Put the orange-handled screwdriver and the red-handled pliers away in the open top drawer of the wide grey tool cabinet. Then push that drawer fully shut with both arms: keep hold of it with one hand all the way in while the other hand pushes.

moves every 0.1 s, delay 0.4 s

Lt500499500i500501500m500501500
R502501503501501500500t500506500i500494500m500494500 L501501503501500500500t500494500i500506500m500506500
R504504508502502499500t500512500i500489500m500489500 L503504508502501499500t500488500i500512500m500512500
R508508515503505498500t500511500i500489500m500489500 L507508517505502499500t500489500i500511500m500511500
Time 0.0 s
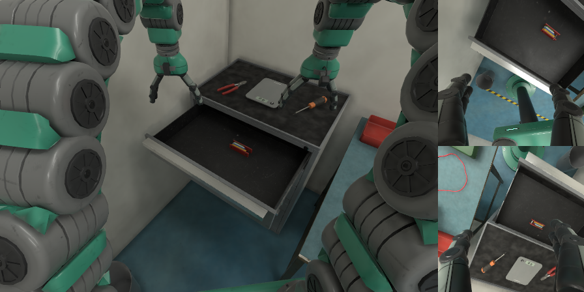C546 R567596387500600500401500513126t500425646i512574647m488574647e565509327 L468600399500600500599500487126t500575645i512426647m488426647e459518338

R513512523504508497500t500509499i500490499m500490499 L511512526508503498500t500491500i500511500m500511500
R517517532506511496500t500507500i500489500m500489500 L515516534511505498500t500493500i500511500m500511500
R520521538508512495500t500506500i500489500m500489500 L517519541513506497500t500495500i500510500m500510500
R522523541508513494500t500506500i500488500m500488500 L518520544514506497500t500494500i500504500m500504500
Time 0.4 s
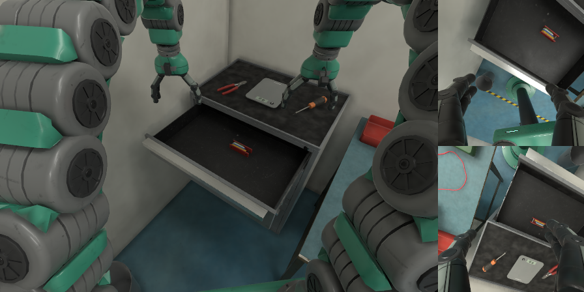C546 R568597390501600502401501515114t500434646i512565647m488565647e565509328 L469601402501600502599499486113t500566646i512435647m488435647e459519338

R522523541509513494500t500506500i500489500m500489500 L518521546515505496500t500493500i500503500m500503500
R522523543509514494500t500507500i500489500m500489500 L518522546516505496500t500501500i500503500m500503500
R522524541509514495500t500508500i500490500m500490500 L518521545516506496500t500493501i500511500m500511500
R522523542509514494500t500509500i500495500m500495500 L519521545516506497500t500498500i500501500m500501500
